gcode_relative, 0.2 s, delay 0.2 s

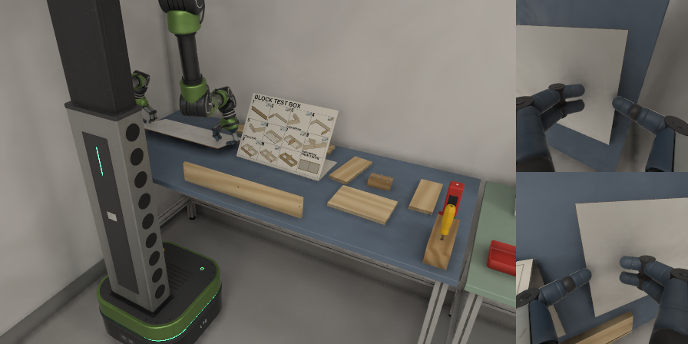R 440 -94 41, 0 34 -94, 1 94 34, 35, tips 0 -22 127, 12 30 131, -12 30 131. L 443 384 40, 0 -34 -94, 0 94 -34, 34, tips 0 22 127, 12 -30 131, -12 -30 131. Base. Camera -997 -1123 905, 75 44 -50, 50 -86 -1

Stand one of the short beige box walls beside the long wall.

T1 G91 G1 X-0.1 Y0.7 Z13.4 A0.0 B0.0 C0.0 S42.7
T1 M100 (thumb) 0.0 -6.9 2.5
T2 G91 G1 X0.2 Y-0.5 Z13.5 A0.0 B0.0 C0.0 S42.0
T2 M100 (thumb) 0.0 7.1 2.1
